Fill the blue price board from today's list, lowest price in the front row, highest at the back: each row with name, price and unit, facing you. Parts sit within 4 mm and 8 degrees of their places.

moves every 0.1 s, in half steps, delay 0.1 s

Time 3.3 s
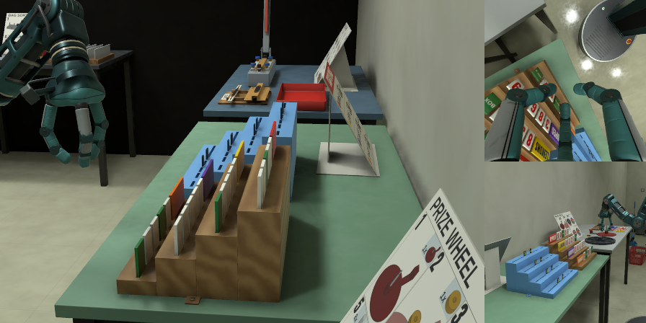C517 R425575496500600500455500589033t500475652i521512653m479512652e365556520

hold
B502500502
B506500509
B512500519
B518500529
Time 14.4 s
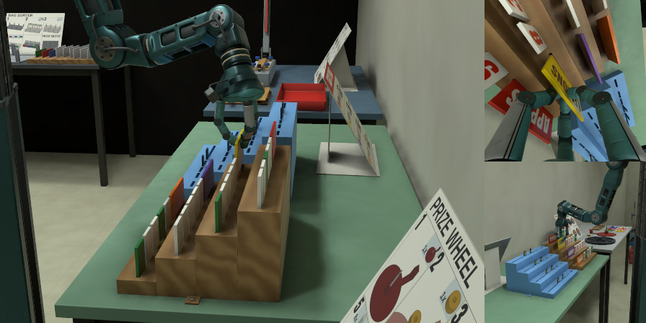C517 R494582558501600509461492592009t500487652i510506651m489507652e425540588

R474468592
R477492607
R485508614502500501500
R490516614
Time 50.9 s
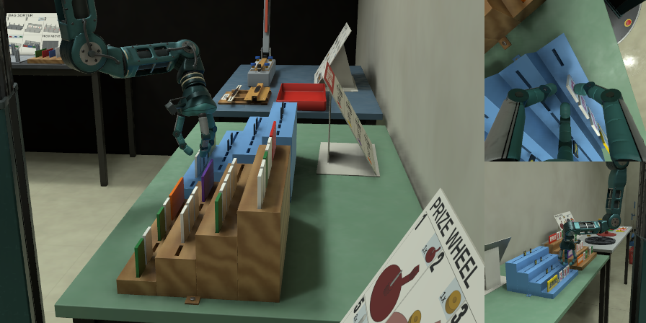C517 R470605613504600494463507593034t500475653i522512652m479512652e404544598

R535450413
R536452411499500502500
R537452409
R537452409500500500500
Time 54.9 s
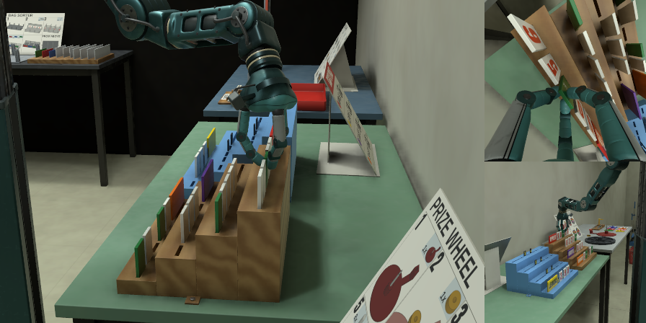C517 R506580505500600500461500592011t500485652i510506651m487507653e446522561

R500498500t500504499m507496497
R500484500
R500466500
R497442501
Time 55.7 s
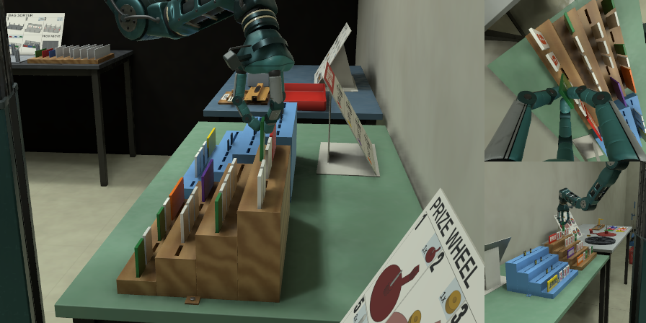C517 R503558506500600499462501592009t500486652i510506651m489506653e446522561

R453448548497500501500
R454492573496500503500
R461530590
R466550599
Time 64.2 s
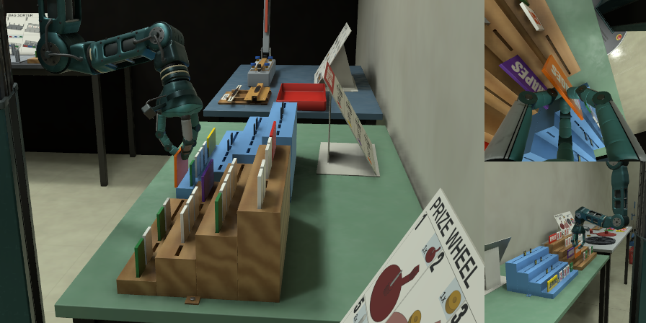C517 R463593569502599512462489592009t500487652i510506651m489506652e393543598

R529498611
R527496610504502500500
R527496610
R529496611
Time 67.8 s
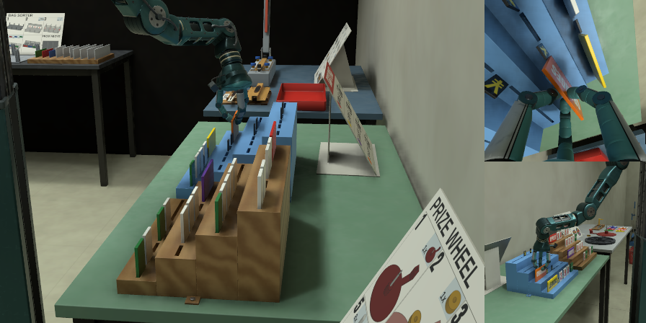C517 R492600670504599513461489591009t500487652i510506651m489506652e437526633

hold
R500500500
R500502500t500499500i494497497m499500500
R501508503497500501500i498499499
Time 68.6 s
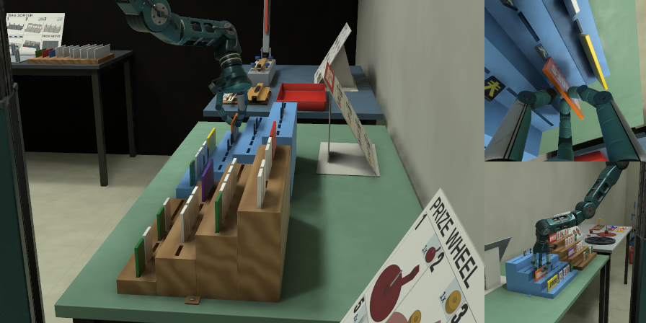C517 R492602670503599511461491592012t500486653i512507651m488507652e439524635

R500498500t500493500i505503500m494503500
R500484500t500490500i510506501m491505500
R498474495i508504501
R497474470
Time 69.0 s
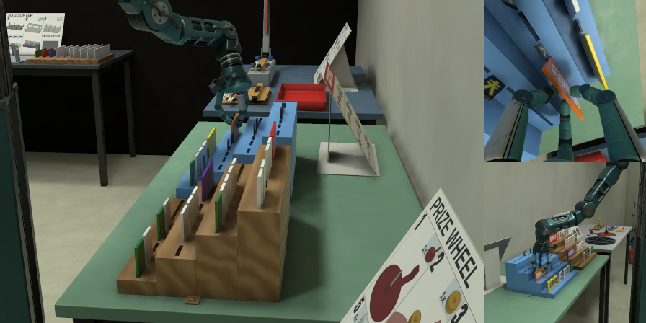C517 R492600670504599512461491592027t500478653i518511652m482511652e438525634

R495480439
R492484413
R490488396
R490490387
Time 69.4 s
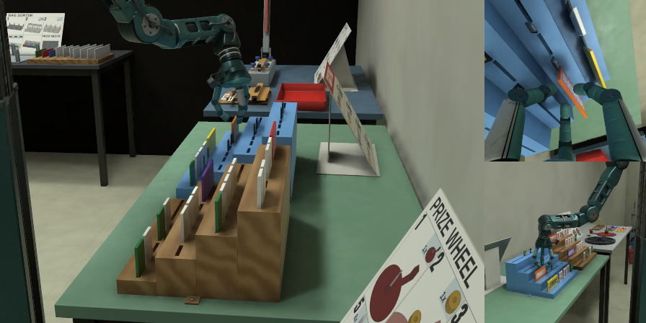C517 R491596657504599512461491592033t500475653i521512652m478513652e431534621

R490492387
R490492387
R489494389
R489496389
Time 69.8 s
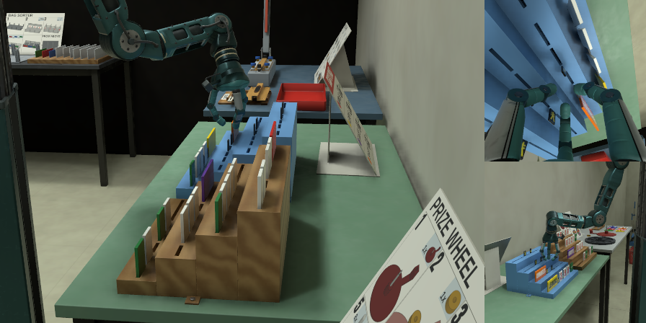C517 R489594633503599512461490592033t500475653i521512652m478513652e422540608

R492496388
R490496387
R489498389497500501500
R489498389
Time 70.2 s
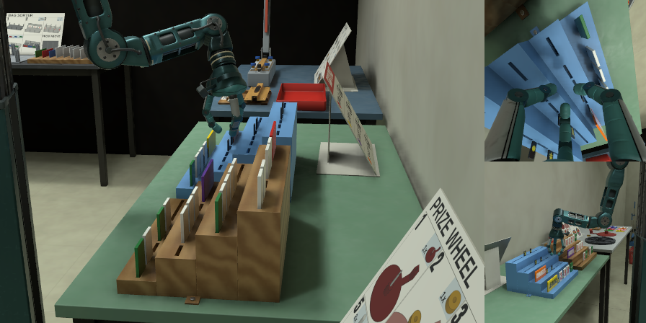C517 R487593613503599512461490592033t500475653i521512652m478513652e416542601

R489498389
R489498389
R489498389497500501500
R490498387
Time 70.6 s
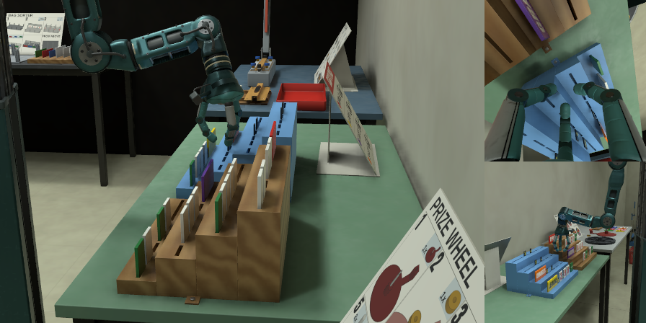C517 R484593587503599512461490592033t500475653i521512652m478513652e410543595

R490498387
R492498388497500501500
R491498390
R489498389
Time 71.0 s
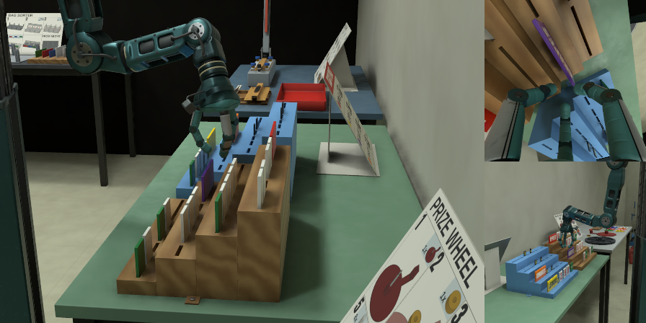C517 R482592563502599511461491592033t500475653i521512652m478513652e412543592

R485500387497502501500
R484500389
R482502390496500500500
R479506391
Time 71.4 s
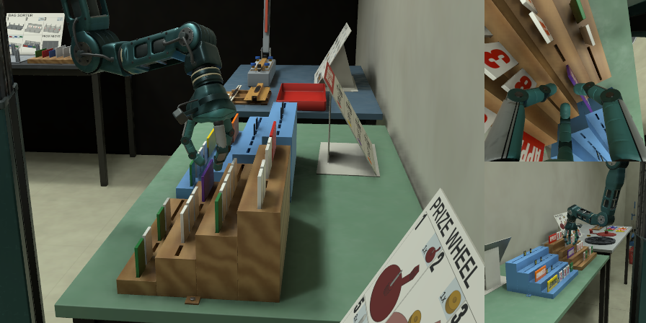C517 R479593540501599510462491592033t500475653i521512652m478513652e417541585

R476508392
R475512398
R474518409
R477526430
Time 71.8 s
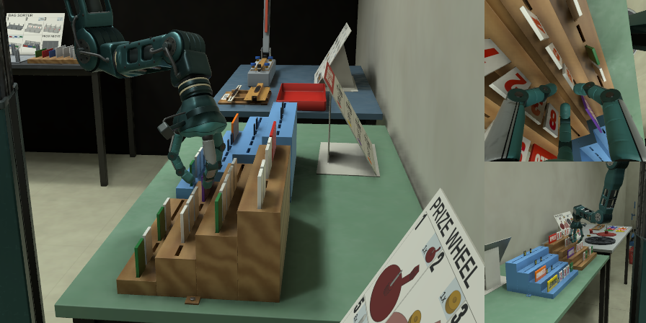C517 R474595518501600510461492592033t500475653i521512652m478513652e420539575

R482530451
R490532475
R497526492
R499516502
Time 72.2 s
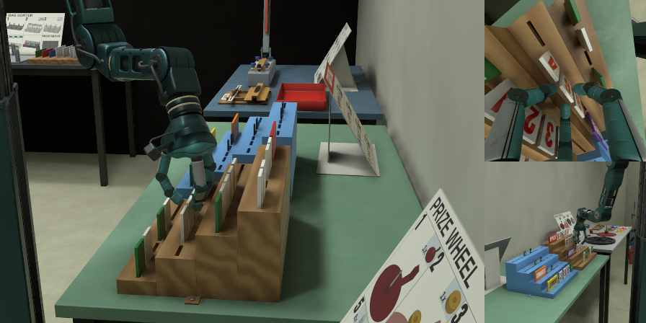C517 R471601509501600509461492592033t500475653i521512652m478513652e421537571

hold
hold
R500500500
Rt500507501i495497501m505497501
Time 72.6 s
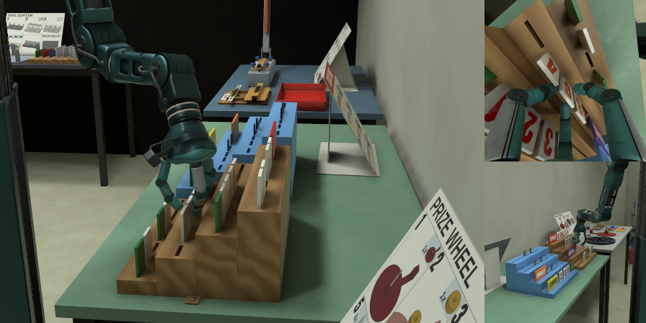C517 R471602509501600509461492592033t500475653i521512652m478513652e421537571

Ri493496499
Rt500508500i493496499
Rt500506499i492495497m506497500
Ri492495497m506497499
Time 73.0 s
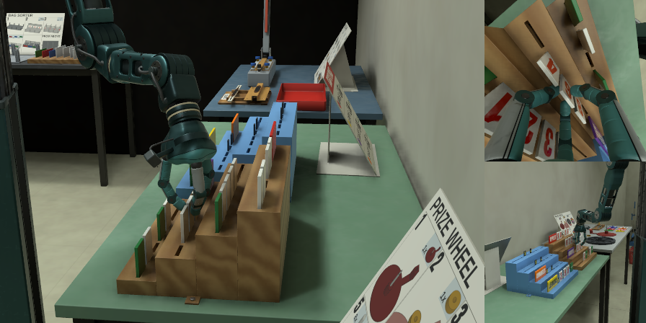C517 R471602509501600509461492592018t500484653i514508652m483510653e421537571

Ri492495497
Ri492496497
Rt500502499i492495496m503498499
Rt500503499m504497498
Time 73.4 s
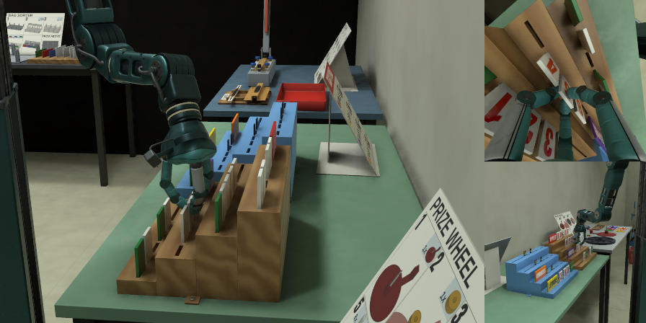C517 R471602509501600509461492592011t500485653i510506650m486508653e421537571

Rt500504499m506497498
Rt500505498m507496497
Rm508496497
Rt500505498
R500498500
R500484500
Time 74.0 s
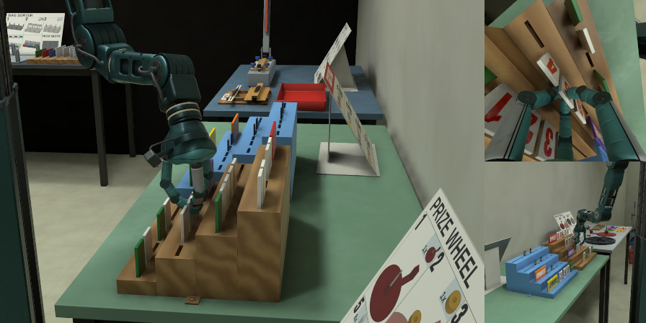C517 R471602509501600509461492592009t500486653i510506651m489507653e421537571

R500466500
R500444500
R500424500
R501406503
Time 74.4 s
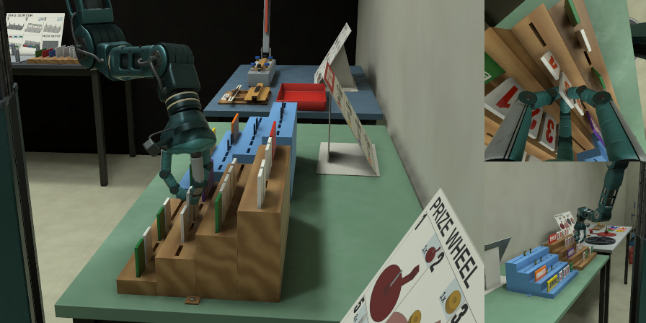C517 R471594509502600508461493592009t500487652i510506651m489506653e421537571

R504400511
R509424540
R514456574
R514484601
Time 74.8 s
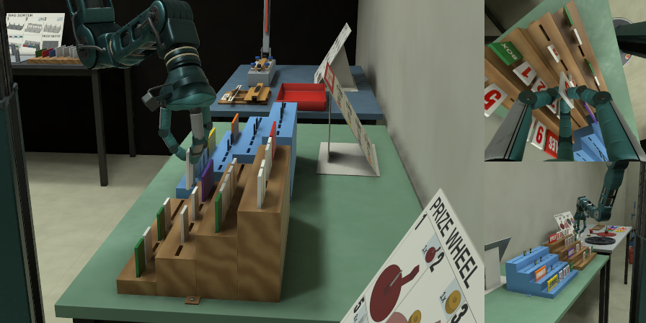C517 R472577515502600508461493592009t500487652i510506651m489506653e421538574

R514498610
R514506615
R515508613502502501500
R514506610
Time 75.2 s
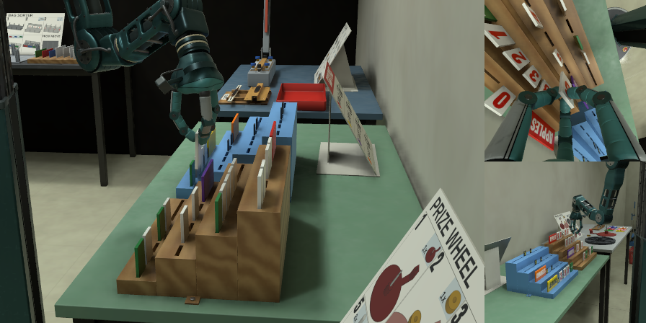C517 R475576537502600508461493592009t500487652i510506651m489506653e416542585

R514506610
R515506613
R515506613
R515506613
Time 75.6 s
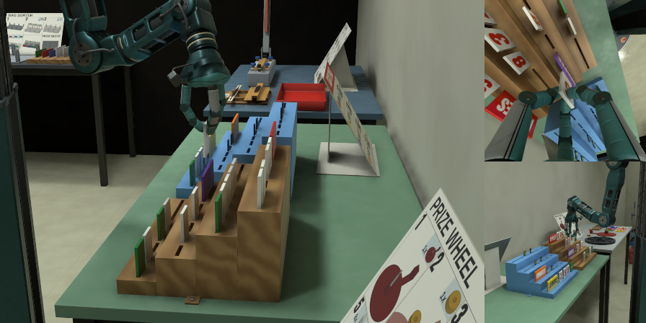C517 R478577561501600508462493592009t500487652i510506651m489506653e412543592

R516506611
R516506611
R514506610
R516506611
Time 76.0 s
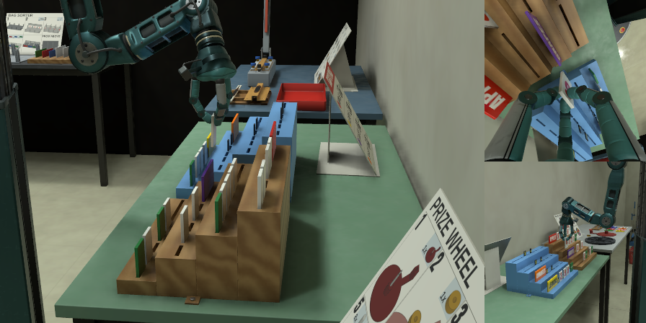C517 R481578581501600508462493592009t500487652i510506651m489506653e412543595

R516506611
R515506613
R515506613
R516506611
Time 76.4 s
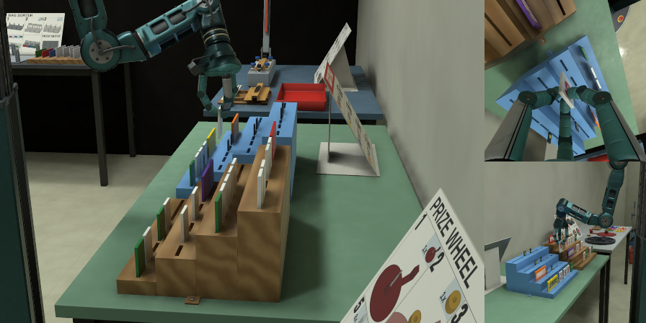C517 R484580607502600508462493592009t500487652i510506651m489506653e417542601

R516504611
R514506610
R513510607
R512530591
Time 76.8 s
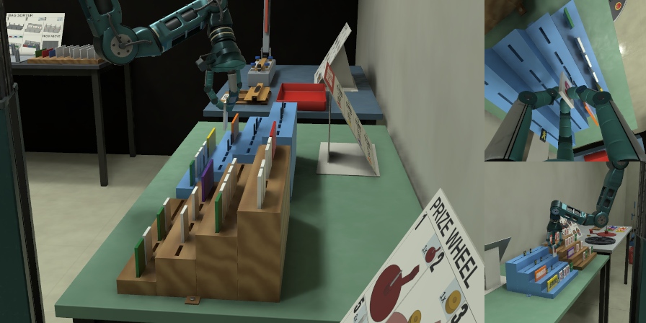C517 R487581627502600508462493592009t500487652i510506651m489506653e423540608

R508548569
R502560539
R501558516
R501546503
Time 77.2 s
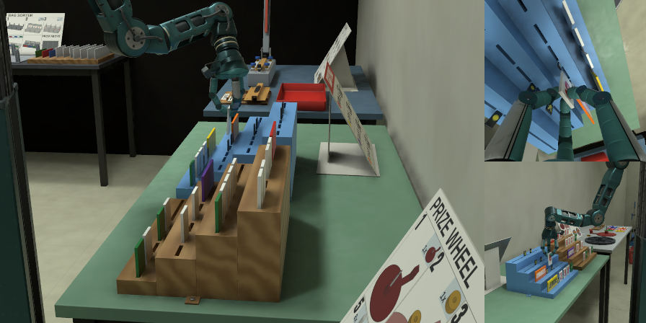C517 R488590642501600508462493592009t500487652i510506651m489506653e428537615

R501532498
R499516497
R498506499
hold
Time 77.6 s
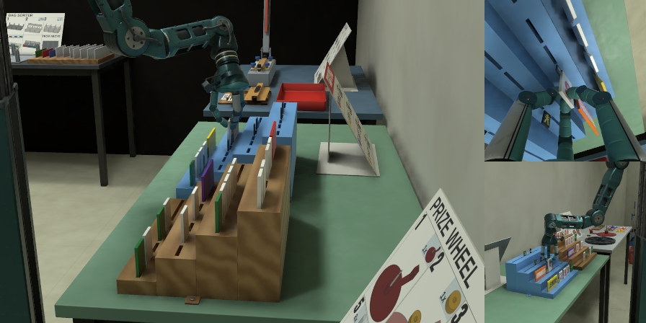C517 R488597643501600509462492592009t500487652i510506651m489506653e428537615

hold
hold
R500502500498500495500
R499504502498500490500
R499506502497500492500
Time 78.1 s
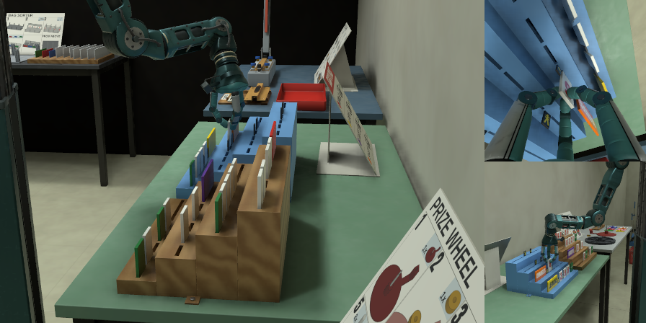C517 R489597643505600508462494592009t500487652i510506651m489506653e426537615

R500510500
R500512500
R500510500
R500506500
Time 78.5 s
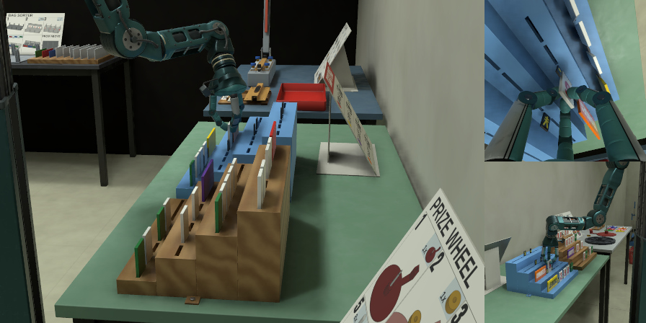C517 R489599643506600507462496592009t500487652i510506651m489506653e426538615

hold
hold
hold
hold
R500508500t500499500i496498498m499500500
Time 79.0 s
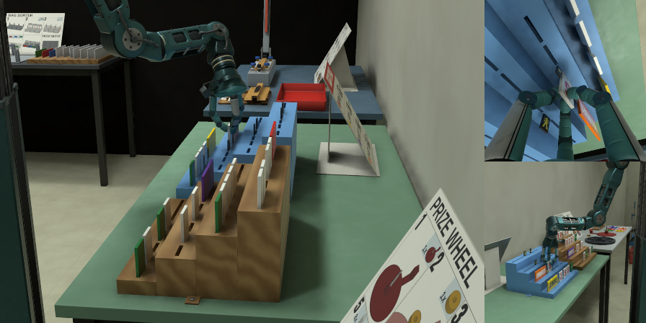C517 R488600643506600507462496592009t500487652i510506651m489506653e426538615

R500514500t500501500i499500500m501500500
R500514500t500499500i501500500m499500500
R500508500t500499500i501501500m499501500
Rt500497500i502501500m498501500
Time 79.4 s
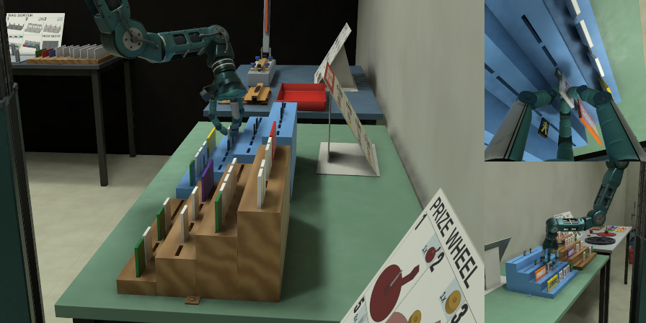C517 R488602643506600507462496592011t500486653i512507651m488507653e426537615

R500498500t500497500i502501500m497502500
R500486500t500491500i509505501m491505500
R500474496t500491500i509505501
R505470473i507504501
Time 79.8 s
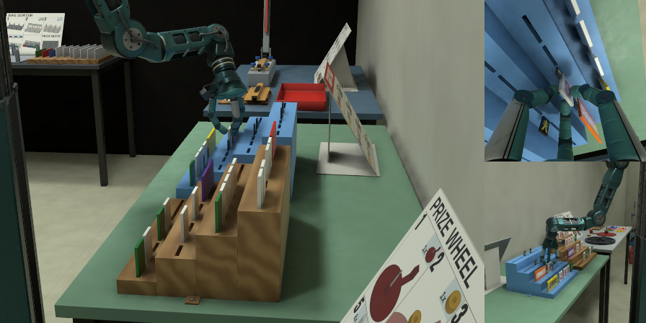C517 R489600643506600507462496592027t500478653i518511652m481511653e426538615

R507472445
R512474419
R512478401
R513482390497500501500
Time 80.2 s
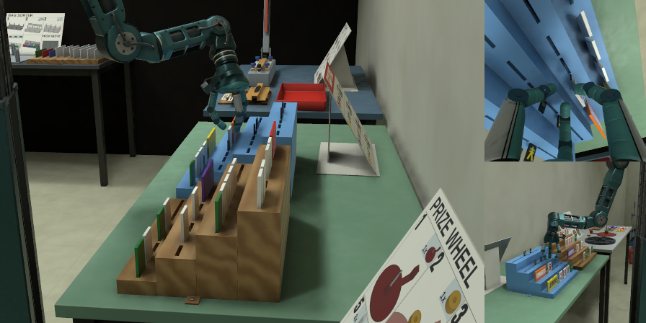C517 R491594628506600508462495592033t500475653i521512652m479512653e423540608

R513484390
R510484391497498501500
R509484393496498503500
R509484390
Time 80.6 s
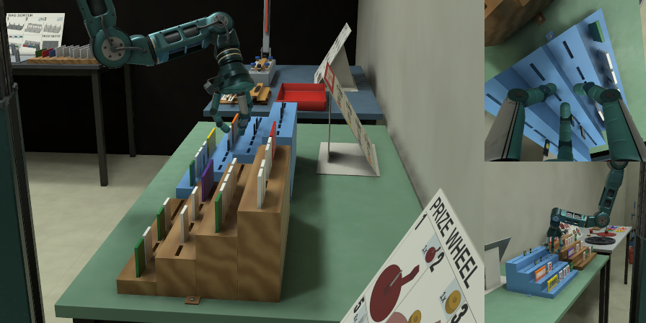C517 R493591605504600506461496592033t500475653i521512652m479512653e420541601

R509486390
R506486391497500501500
R505486388496500503500
R507486389496500503500
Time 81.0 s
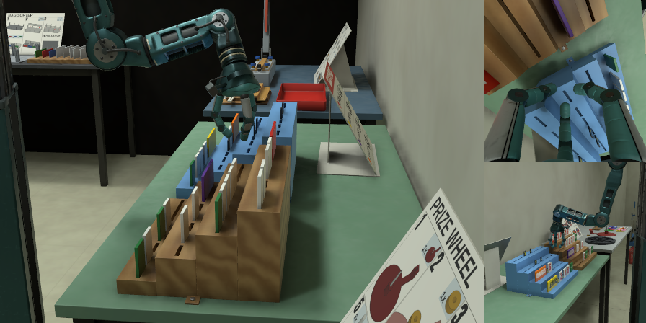C517 R494588582503600505461496592033t500475653i521512652m479512653e421541596

R506488391
R506486391497500501500
R504486390
R502486389499502502500
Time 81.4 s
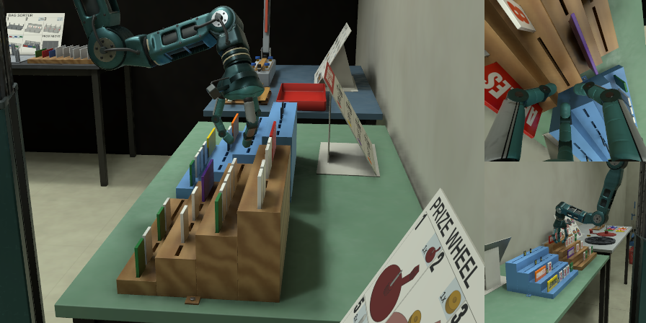C517 R495585559502600505461497592033t500475653i521512652m479512653e425540589

R500488390
R495492390
R490496392
R483502400
